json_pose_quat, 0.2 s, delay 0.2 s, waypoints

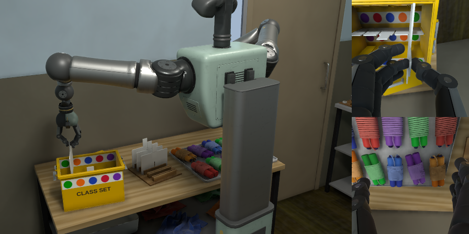R 461 -331 276, 0 0 -100, 0 100 0, 126, tips 0 -75 145, 23 74 147, 0 74 147, -23 74 147. L 526 449 292, 2 1 -100, 36 93 2, 0, tips 0 7 145, 23 -18 146, 0 -7 143, -23 -18 146. Base. Camera -979 905 963, 78 -53 -35, -56 -83 -1
{"right": {"position": [0.461, -0.331, 0.276], "rotation": [0.001, 0.000, -1.000, 0.000], "gripper": 0.126, "thumb": [0.000, -0.075, 0.145], "index": [0.023, 0.074, 0.147], "middle": [0.000, 0.074, 0.147], "ring": [-0.023, 0.074, 0.147]}, "left": {"position": [0.526, 0.449, 0.292], "rotation": [0.011, 0.183, 0.983, 0.008], "gripper": 0.000, "thumb": [0.000, 0.007, 0.145], "index": [0.023, -0.018, 0.146], "middle": [0.000, -0.007, 0.143], "ring": [-0.023, -0.018, 0.146]}, "base": [0.000, 0.000, 0.000]}

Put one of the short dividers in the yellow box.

{"right": {"position": [0.460, -0.331, 0.276], "rotation": [0.000, 0.000, -1.000, 0.000]}, "left": {"position": [0.525, 0.450, 0.277], "rotation": [0.010, 0.139, 0.990, 0.008], "thumb": [0.000, -0.006, 0.138], "index": [0.023, -0.019, 0.146], "middle": [0.000, 0.009, 0.135], "ring": [-0.023, -0.019, 0.146]}, "base": [0.000, 0.000, 0.001]}
